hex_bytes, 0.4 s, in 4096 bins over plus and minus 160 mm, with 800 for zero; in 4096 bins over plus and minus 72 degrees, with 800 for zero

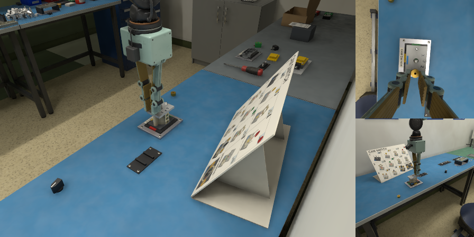R -84 449 684, 1 100 0, 75 -1 -66, 20. Base. Camera 553, 0 59 81, 100 1 0

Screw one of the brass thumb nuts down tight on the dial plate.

8127C5801801801BC7EA4800800800
